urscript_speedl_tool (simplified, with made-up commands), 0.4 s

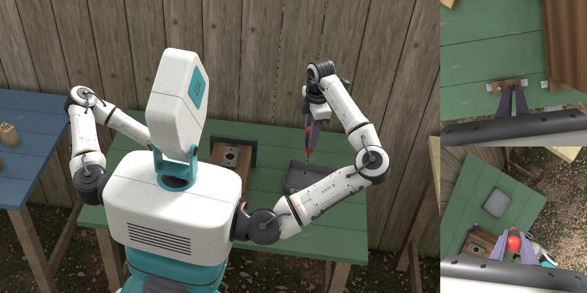R 280 1126 1216, 1 100 0, 19 0 -98, 29. L -163 1442 1235, 0 100 0, 99 0 -17, 10. Base. Camera 1489, 0 69 73, 100 0 0

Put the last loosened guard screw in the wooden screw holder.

right: speedl(in_tool([0.000, 0.000, 0.000, 0.00, 0.00, 0.00]), a=5)
right: rq_move(255)
left: speedl(in_tool([0.004, 0.000, 0.016, 0.00, 0.00, 0.00]), a=5)
left: rq_move(255)
set_base([0.000, 0.000, 0.000])
